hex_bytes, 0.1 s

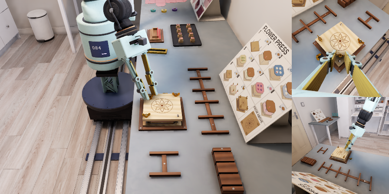R -13 598 722, 31 87 -39, -79 0 -62, 31. Base. Camera 674, -3 65 76, 100 4 0

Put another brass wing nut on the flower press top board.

81B7FF7AC7D2811828DCA800800800
